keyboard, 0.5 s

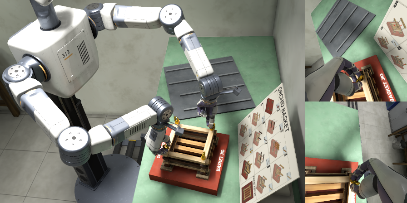R -75 1023 767, 31 88 35, -69 46 -56, 10, tips 15 34 124, 23 55 124, 6 63 126, -10 40 63, -21 39 57. L 115 1023 869, -9 89 -46, -3 -46 -89, 7, tips 16 -35 124, 24 -60 126, 6 -54 123, -10 -40 63, -21 -39 57. Base. Camera 1198, -9 70 71, 99 12 0

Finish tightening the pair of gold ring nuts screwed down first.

R> a4 e33 x10 thumb 0 5 -2 index -1 -3 -1 middle 0 -3 -1 ring 0 1 -2 little 0 1 -1 L> d2 w2 e25 x7 thumb 0 -2 -1 index -1 1 -1 ring 0 0 -4 little -1 -1 -3
